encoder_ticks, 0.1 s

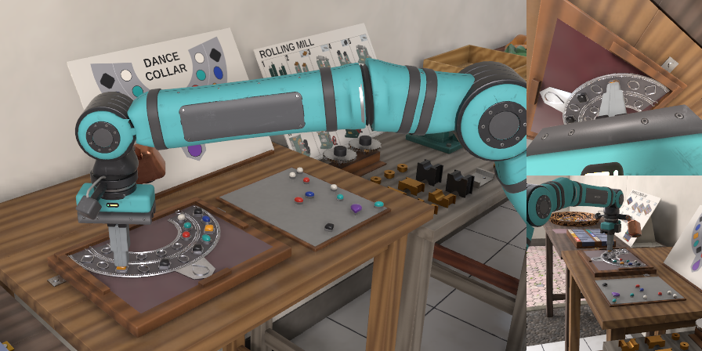R joints -26 31 66 0 82 91, 871 397 866, 0 0 -100, 90 43 0, 0. Camera 255 1126 1450, 40 -81 -43, -89 -45 1
1751,2406,2802,2048,2978,3081,0

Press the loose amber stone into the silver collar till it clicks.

1751,2409,2805,2047,2975,3081,0
